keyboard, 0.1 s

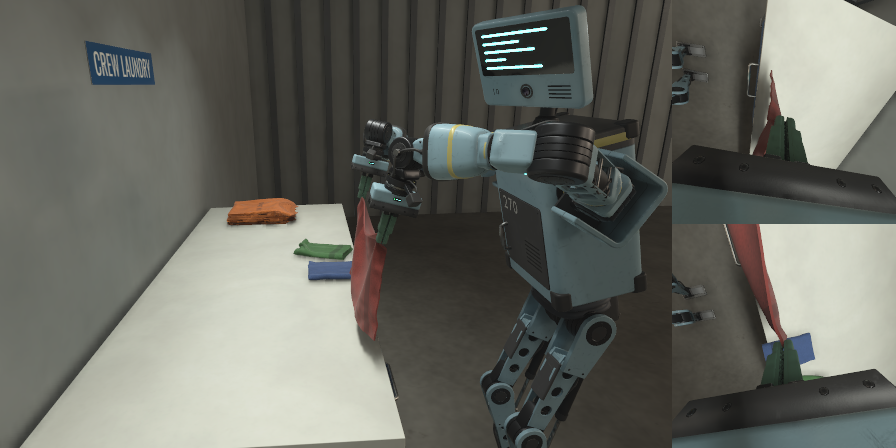R 78 346 1436, -26 96 -13, -96 -27 -7, 3. L 102 347 1011, -27 96 9, -96 -26 -5, 3. Base. Camera 1489, -1 29 96, 100 2 0

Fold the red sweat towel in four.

R> z2 L> x2
